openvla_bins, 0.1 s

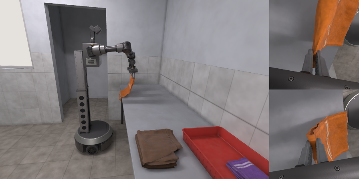R -13 -154 1694, 5 95 31, -99 10 -13, 12. L -43 -214 1880, 5 95 32, -99 10 -13, 7. Base. Camera 638, 4 -95 -30

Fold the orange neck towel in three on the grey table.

133 133 130 128 128 128 15 133 133 131 128 128 128 11 128 128 128
